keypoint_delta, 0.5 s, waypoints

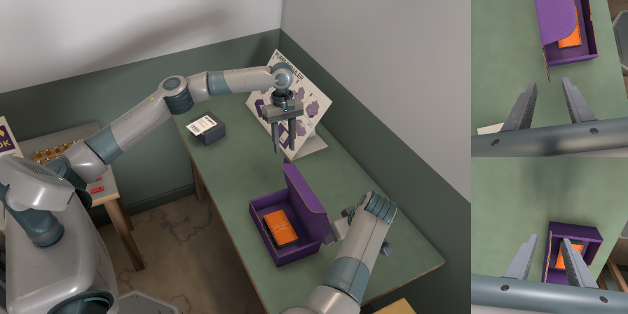R 292 932 530, -10 96 27, -94 0 -35, 45. L 163 888 854, 10 95 -29, -94 -1 -35, 45. Base. Camera 1118, 0 74 68, 100 1 0

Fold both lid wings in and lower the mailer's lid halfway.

R500500501499499501499499500 L505519497500502504500501504 B500500500
